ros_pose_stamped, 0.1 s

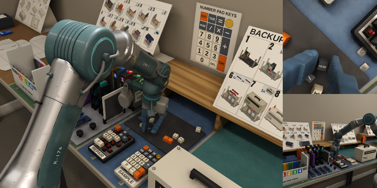R 563 235 25, -6 10 -99, -55 83 12, 21. Base. Camera 73 -344 699, 52 64 -57, 78 -63 0
pose: {position: {x: 0.5630, y: 0.2355, z: 0.0254}, orientation: {x: 0.287, y: -0.956, z: -0.057, w: 0.015}}
gripper: {position: 0.0215}
base: {forward: 0.0000, left: 0.0000, turn_left: 0.000}

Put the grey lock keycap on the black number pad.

pose: {position: {x: 0.5636, y: 0.2349, z: 0.0169}, orientation: {x: 0.287, y: -0.956, z: -0.057, w: 0.015}}
base: {forward: 0.0001, left: 0.0001, turn_left: 0.000}
